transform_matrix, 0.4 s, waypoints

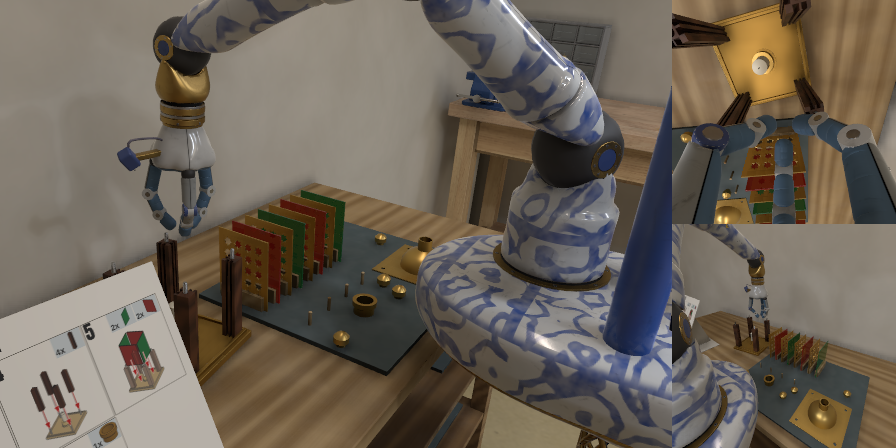R 539 234 188, 4 1 -100, 82 -56 3, 17, tips 0 -16 146, 15 9 146, -14 8 146. Base. Camera -58 820 542, 46 -80 -39, -85 -52 6
matrix: 0.564 0.825 0.040 0.539 0.825 -0.565 0.010 0.234 0.031 0.028 -0.999 0.188; gripper: 0.017; thumb: 0.000 -0.016 0.146; index: 0.015 0.009 0.146; middle: -0.014 0.008 0.146
base: 0.000 0.000 0.000

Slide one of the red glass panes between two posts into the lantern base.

matrix: 0.906 0.423 0.013 0.526 0.423 -0.906 -0.005 0.151 0.010 0.011 -1.000 0.185; gripper: 0.013; index: 0.013 0.008 0.146; middle: -0.013 0.007 0.146
